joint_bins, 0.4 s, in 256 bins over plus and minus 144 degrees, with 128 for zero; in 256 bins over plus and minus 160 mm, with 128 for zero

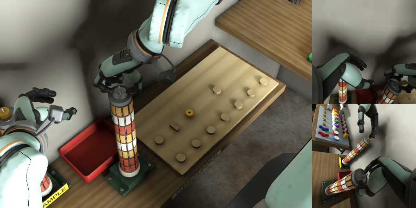R joints 109 39 -91 108 85 -60 81, 454 62 317, 0 0 -100, 76 64 0, 14, tips 13 20 91, 14 56 92, 6 37 53. L joints 27 45 4 126 91 -86 91, 469 182 380, 8 -81 -57, -100 -9 -1, 40, tips 13 -13 104, 18 -65 105, 4 -66 105. Torso joints 267. Base. Camera 32 378 949, 44 -43 -79, -71 -70 -2

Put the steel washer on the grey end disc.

128 128 128 128 128 128 128 47 129 124 130 127 135 131 128 128 128 128 128 128 128 128 128 128 127 128 128 128 128 128 128 128 128 128 128 128 128 128
